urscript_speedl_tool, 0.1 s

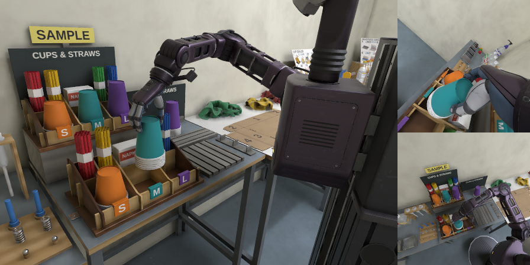R -120 250 627, 1 100 1, -72 1 -70, 54, tips 13 6 105, 20 72 106, 5 72 105, -8 35 49, -18 35 44. Base. Camera 452, 2 39 92, 100 -5 0

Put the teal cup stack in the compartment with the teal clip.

speedl(in_tool([0.002, 0.040, 0.019, 0.00, 0.00, 0.00]), a=5)
rq_move(132)
set_thumb([0.000, 0.000, 0.000])
set_index([0.000, 0.000, 0.000])
set_middle([0.000, 0.000, 0.000])
set_ring([0.000, 0.000, 0.000])
set_little([0.000, 0.000, 0.000])
set_base([0.000, 0.000, 0.00])
